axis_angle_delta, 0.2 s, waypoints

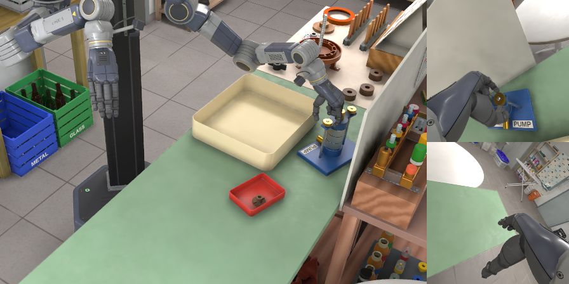R 574 -55 394, 0 0 -100, 100 0 0, 96, tips 15 -12 123, 21 106 124, 4 106 125, -13 107 122, -28 104 102. L 475 625 173, 0 0 -100, -66 -75 0, 30, tips 15 -15 124, 15 -77 126, 7 -44 74, -10 -40 66, -22 -39 60. Base. Camera 1816 -83 1268, -75 19 -64, 21 98 5

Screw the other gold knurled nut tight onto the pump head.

right position: -0.1 0.0 0.0; thumb: 0.0 0.0 0.0
left position: 0.1 0.3 0.0; rotation: 0.00 0.00 1.00 10.5; gripper: 3.0; thumb: 0.0 0.1 0.0; index: 0.0 -0.1 0.0; middle: 0.0 0.0 0.0; ring: 0.0 0.0 0.0; little: 0.0 0.0 0.0
base: 0.0 0.0 0.0
